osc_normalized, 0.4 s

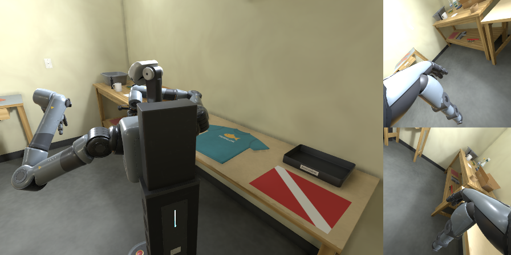R 505 37 950, 0 0 -100, 100 0 0, 96, tips 17 -13 122, 29 106 123, 6 107 125, -18 107 121. L 453 404 1010, 0 0 -100, -100 0 0, 96, tips 17 13 122, 29 -106 123, 6 -107 125, -18 -107 121. Base. Camera -714 194 1448, 83 -39 -40, -42 -91 2

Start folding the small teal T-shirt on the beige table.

[0.000, 0.000, 0.000, 0.000, 0.000, 0.000, -1.00, 0.000, 0.000, 0.000, 0.000, 0.000, 0.000, 0.000, 0.000, 0.000, 0.000, 0.000, 0.000, 0.000, 0.000, 0.000, 0.000, 0.000, 0.000, -1.00, 0.000, 0.000, 0.000, 0.000, 0.000, 0.000, 0.000, 0.000, 0.000, 0.000, 0.000, 0.000, 0.715, 0.000, 0.001]
